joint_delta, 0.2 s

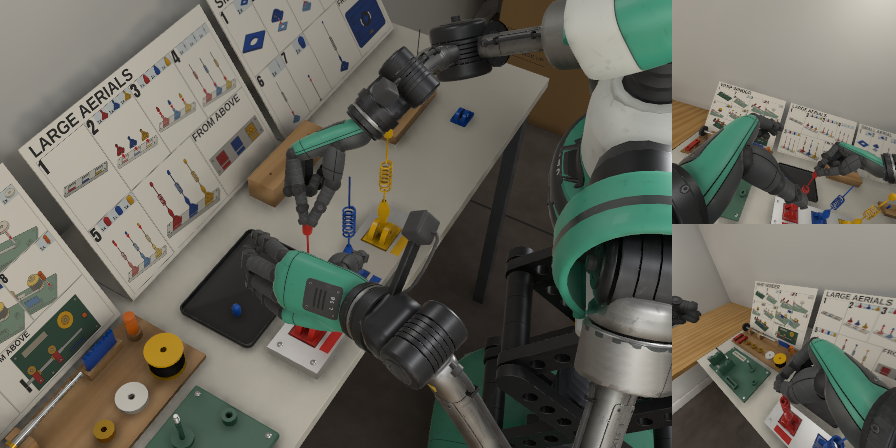R joints 62 23 -56 124 35 -78 93, 443 111 273, 1 67 -74, 100 1 1, 0, tips 16 40 125, 17 50 125, 6 43 71, -10 40 62, -21 40 56. L joints 9 40 37 137 85 -79 49, 407 245 372, 21 -80 -57, -98 -14 -17, 96, tips 15 12 123, 21 -106 124, 4 -106 125, -13 -107 122, -28 -104 102. Torso joints 237. Base. Camera 259 802 1081, 13 -64 -76, -98 -20 0

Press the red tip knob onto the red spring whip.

R489504491496490510498501t500517494i502486494m500500498r500501498l500501498 L502502497497499501500500 B500500500
